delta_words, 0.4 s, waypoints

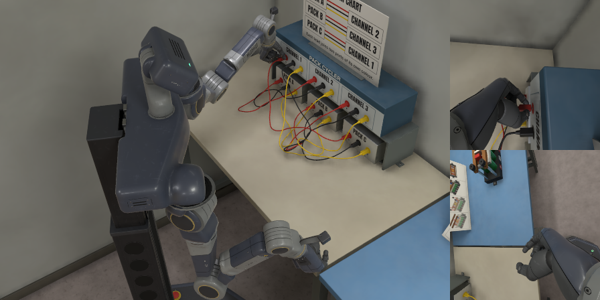R 193 1235 896, 45 43 78, 24 78 -57, 13, tips 15 27 124, 15 67 125, 6 43 74, -10 41 66, -22 39 60. L 150 1234 1831, 68 72 11, 64 -52 -56, 0, tips 10 -37 123, 16 -58 126, 7 -45 62, -10 -43 56, -22 -42 51. Base. Camera 2266, -4 69 72, 100 6 0

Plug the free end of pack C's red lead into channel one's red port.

R right 0 tipaway 0 open 1t500500500i500500500m500500500r500500500l500500500 L right 9 down 1 away 3 tipaway 0 close 1t511480493i505526488m500500500r500500500l500500500 B500500500
